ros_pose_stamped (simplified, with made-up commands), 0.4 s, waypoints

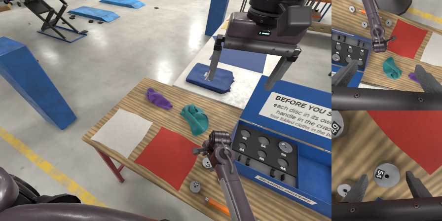R 477 -87 37, 0 0 -100, 84 55 0, 73. L 441 -53 550, 0 0 -100, 0 100 0, 110. Base. Head 17 49. Camera 130 22 758, 63 20 -75, 30 -96 0
right_pose: {position: {x: 0.4768, y: -0.0868, z: 0.0370}, orientation: {x: 0.474, y: 0.880, z: 0.000, w: 0.001}}
right_gripper: {position: 0.0725}
left_pose: {position: {x: 0.4405, y: -0.0531, z: 0.5500}, orientation: {x: 0.000, y: -1.000, z: -0.001, w: 0.001}}
left_gripper: {position: 0.1100}
base: {forward: 0.0000, left: 0.0000, turn_left: 0.000}
head: {pan: 0.300, tilt: 0.851}

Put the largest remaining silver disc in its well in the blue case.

right_pose: {position: {x: 0.4777, y: -0.0869, z: 0.0225}, orientation: {x: 0.474, y: 0.880, z: 0.000, w: 0.002}}
left_pose: {position: {x: 0.4407, y: -0.0530, z: 0.5500}, orientation: {x: 0.000, y: -1.000, z: 0.000, w: 0.001}}
